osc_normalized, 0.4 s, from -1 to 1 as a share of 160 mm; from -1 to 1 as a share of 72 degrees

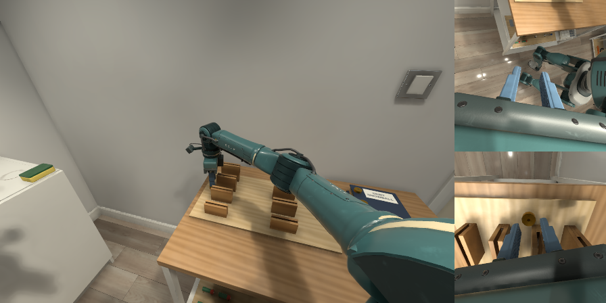R 617 -252 836, 0 0 -100, 87 -49 0, 33. L 399 208 1132, -6 -56 -83, -91 -32 27, 32. Base. Head -28 30. Camera 109 -43 1282, 76 -41 -50, -48 -88 0

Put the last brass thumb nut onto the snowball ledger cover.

[-0.003, 0.003, -0.164, 0.000, 0.000, 0.000, 1.00, 0.000, 0.000, 0.000, 0.000, 0.000, 0.000, 0.41, 0.000, 0.000, 0.000, 0.000, 0.000]
